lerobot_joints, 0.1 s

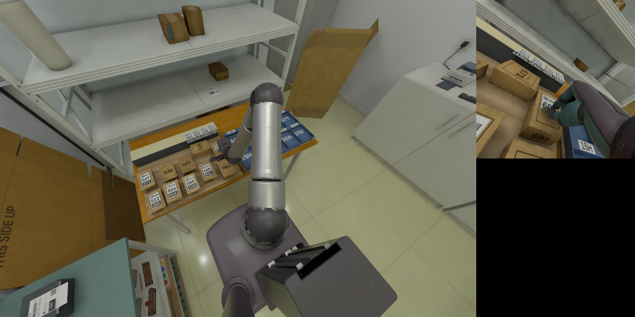R joints 30 64 20 113 -6 -51 -17, 582 -69 832, 37 0 -93, 92 -12 37, 0, tips 15 41 125, 17 52 126, 6 43 69, -10 41 61, -21 40 55. Torso joints 746. Base. Camera 5 119 1620, 49 -26 -83, -47 -88 0
{"j1.pos": 30.1, "j2.pos": 64.0, "j3.pos": 19.6, "j4.pos": 112.6, "j5.pos": -5.6, "j6.pos": -50.7, "j7.pos": -17.2, "grip.pos": 0, "thumb_x.pos": 15.2, "thumb_y.pos": 41.2, "thumb_z.pos": 124.6, "index_x.pos": 16.9, "index_y.pos": 52.5, "index_z.pos": 125.9, "middle_x.pos": 6.2, "middle_y.pos": 43.4, "middle_z.pos": 69.0, "ring_x.pos": -9.7, "ring_y.pos": 41.2, "ring_z.pos": 61.2, "little_x.pos": -21.3, "little_y.pos": 40.2, "little_z.pos": 55.0, "t1.pos": 745.9, "forward.pos": 0.0, "left.pos": 0.0, "turn_left.pos": 0.0}

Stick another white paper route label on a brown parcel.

{"j1.pos": 25.3, "j2.pos": 58.4, "j3.pos": 17.1, "j4.pos": 108.5, "j5.pos": 4.5, "j6.pos": -32.0, "j7.pos": -20.2, "grip.pos": 0, "thumb_x.pos": 15.4, "thumb_y.pos": 46.4, "thumb_z.pos": 123.0, "index_x.pos": 17.8, "index_y.pos": 46.0, "index_z.pos": 124.3, "middle_x.pos": 6.2, "middle_y.pos": 43.4, "middle_z.pos": 68.9, "ring_x.pos": -9.8, "ring_y.pos": 41.4, "ring_z.pos": 61.7, "little_x.pos": -21.0, "little_y.pos": 40.2, "little_z.pos": 54.9, "t1.pos": 745.8, "forward.pos": 0.0, "left.pos": 0.0, "turn_left.pos": 0.0}
